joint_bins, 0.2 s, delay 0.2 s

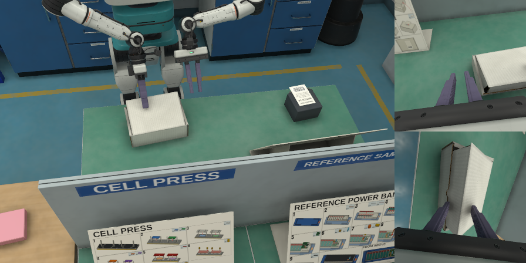R joints 112 16 -128 112 62 -58 16, 512 -64 113, 54 1 -84, 84 3 54, 59. L joints 86 43 -95 124 43 -82 87, 521 149 159, 64 2 -77, 3 -100 0, 24. Torso joints 397. Base. Camera 1522 -98 1272, -57 15 -81, 21 98 3

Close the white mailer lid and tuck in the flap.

114 123 141 87 179 103 73 119 128 128 128 128 128 128 128 48 128 128 128 128
